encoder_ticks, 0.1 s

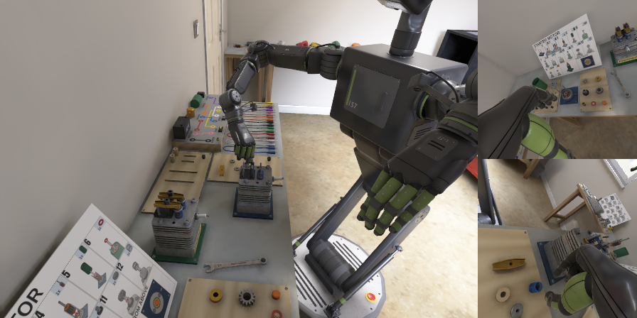R joints 85 66 -107 108 119 -46 -81, 399 -212 81, 16 6 -98, -18 98 3, 18, tips 15 24 124, 16 70 125, 6 44 74, -10 40 66, -21 39 60. L joints 54 71 -16 123 76 -102 37, 405 343 339, 0 0 -100, -100 0 0, 96, tips 15 12 123, 21 -106 124, 4 -106 125, -13 -107 122, -28 -104 102. Torso joints 445. Base. Camera 780 530 652, -36 -74 -56, -90 43 2
3011,2795,835,3273,3406,1523,1127,18,15,24,124,16,70,125,6,44,74,-10,40,66,-21,39,60,2664,2852,1872,3450,2910,887,2472,96,15,12,123,21,-106,124,4,-106,125,-13,-107,122,-28,-104,102,445,0,0,2048

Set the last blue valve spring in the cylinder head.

2981,2779,819,3251,3405,1558,1098,18,15,24,124,15,69,125,6,44,74,-10,40,66,-21,40,59,2663,2853,1872,3450,2910,887,2472,96,15,12,123,21,-106,124,4,-106,125,-13,-107,122,-28,-104,102,445,0,0,2048
